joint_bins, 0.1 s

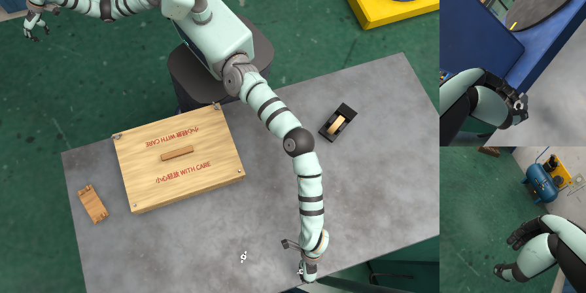R joints 43 43 27 100 91 -138 49, 534 -448 974, 0 0 -100, 100 1 0, 35, tips 13 16 104, 18 63 105, 3 63 105. L joints 44 109 -86 51 148 -34 15, 304 850 899, 0 0 -100, -48 -88 0, 10, tips 14 -27 104, 18 -52 105, 4 -47 105. Torso joints 186. Base. Camera 499 627 2091, -20 -24 -95, -79 62 1

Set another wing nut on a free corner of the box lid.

135 134 135 109 128 130 108 111 128 128 128 128 128 128 128 128 128 129 131 129 132 126 128 129 0 128 128 128 128 128 128 128 128 128 128 128 128 128
